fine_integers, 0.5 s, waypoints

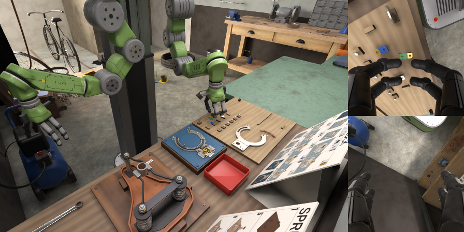R 69 -525 845, 0 0 -100, 87 50 0, 126, tips 18 -74 147, 18 74 147, -18 74 147, -18 -74 147. L 422 110 837, 5 10 -99, -91 42 0, 14, tips 18 15 130, 18 -15 131, -18 -14 130, -18 15 130. Base. Camera 838 -564 1365, -59 57 -58, 69 72 1
6890,-52481,84453,-15682,-27178,-18,12610,1843,-7384,14667,1842,7366,14673,-1842,7367,14673,-1842,-7366,14673,42218,10997,83705,-16344,25680,943,1415,1831,1517,13045,1842,-1498,13050,-1842,-1435,13007,-1842,1479,13032,0,0,0

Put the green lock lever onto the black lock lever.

6941,-52517,84451,-15681,-27182,-8,12610,1843,-7381,14668,1842,7362,14674,-1842,7362,14675,-1842,-7362,14675,42086,11182,82945,-18041,24836,804,1446,1830,1521,13045,1842,-1506,13043,-1842,-1441,13000,-1842,1487,13026,2,15,1
